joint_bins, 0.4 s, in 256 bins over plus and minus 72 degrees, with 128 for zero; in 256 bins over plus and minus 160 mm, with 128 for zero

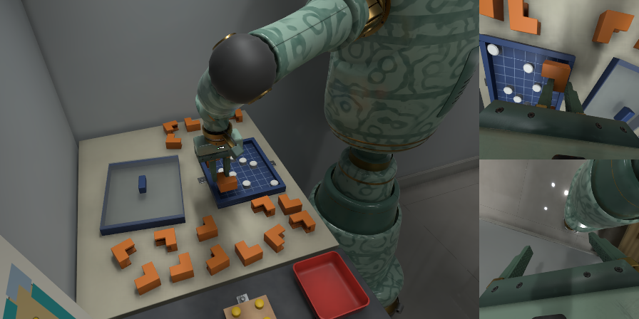R joints -9 58 -45 122 65 -89 79, 131 -282 696, -26 4 -96, 3 100 3, 110. L joints 51 94 -89 128 79 -63 28, 248 419 820, 0 -1 -100, 53 85 -1, 22. Torso joints 335. Base. Camera -202 898 1410, 48 -60 -64, -78 -63 0

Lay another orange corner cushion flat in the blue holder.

128 128 128 128 128 128 128 255 125 123 125 123 121 133 130 45 128 128 128 128
